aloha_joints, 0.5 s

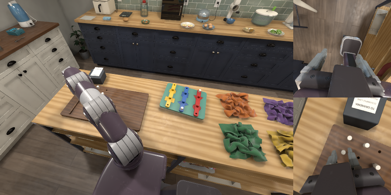R joints 36 60 15 44 -13 40 29, 558 -593 94, 22 -34 -91, -84 -55 0, 36. L joints 10 -2 18 128 0 36 -10, 317 231 186, 0 0 -100, 0 -100 0, 94. Torso joints 722. Base. Head -78 51. Camera -42 -76 752, 13 -61 -78, -98 -21 0
[0.168, -0.033, 0.308, 2.234, 0.001, 0.634, -0.169, 1.00, 0.630, 1.039, 0.258, 0.763, -0.230, 0.700, 0.508, 0.39, 0.722, 0.000, 0.000, 0.000, -1.363, 0.896]

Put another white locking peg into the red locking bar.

[0.168, -0.033, 0.308, 2.234, 0.002, 0.634, -0.169, 1.00, 0.631, 1.086, 0.280, 0.751, -0.252, 0.638, 0.523, 0.39, 0.722, 0.000, 0.000, 0.000, -1.362, 0.896]
